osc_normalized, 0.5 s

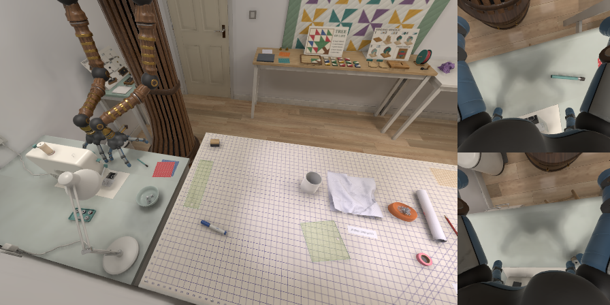R 518 -156 835, -12 -10 -99, 80 58 -16, 195, tips 0 -137 159, 137 0 162, 0 140 161, -138 0 162. L 533 66 848, -13 21 -97, -52 82 24, 195, tips 0 137 158, 137 0 162, 0 -136 162, -137 0 162. Base. Camera 1199 975 1811, -63 -17 -76, -23 97 -4

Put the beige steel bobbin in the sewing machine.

[0.219, 0.284, 0.010, 0.000, 0.000, 0.000, -1.00, 0.000, 0.000, 0.000, 0.000, 0.000, 0.000, 0.007, -0.001, 0.001, 0.000, 0.000, 0.000, 0.218, 0.282, 0.004, 0.000, 0.000, 0.000, -1.00, 0.000, 0.000, 0.000, 0.000, 0.000, 0.000, -0.005, -0.007, 0.000, 0.000, 0.000, 0.000, 0.000, 0.000, 0.000]
